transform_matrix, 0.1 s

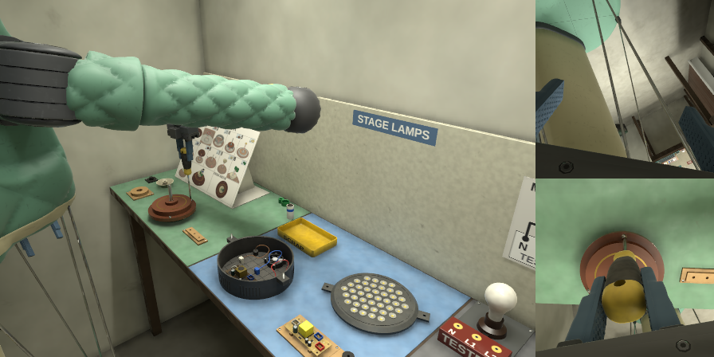R 651 -2 208, 0 0 -100, -11 -99 0, 31. L 243 278 -8, -16 -65 -74, 51 -70 50, 110. Base. Camera -295 -895 679, 79 46 -41, 50 -87 -2
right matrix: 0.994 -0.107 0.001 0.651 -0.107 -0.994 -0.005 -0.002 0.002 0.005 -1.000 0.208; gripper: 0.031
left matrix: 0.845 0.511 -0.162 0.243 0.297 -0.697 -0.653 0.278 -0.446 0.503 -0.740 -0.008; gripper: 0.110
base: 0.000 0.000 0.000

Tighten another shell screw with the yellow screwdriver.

right matrix: 0.818 -0.576 0.006 0.651 -0.576 -0.818 -0.005 -0.002 0.008 0.000 -1.000 0.203; gripper: 0.022
left matrix: 0.845 0.510 -0.161 0.244 0.297 -0.697 -0.652 0.278 -0.445 0.503 -0.741 -0.008
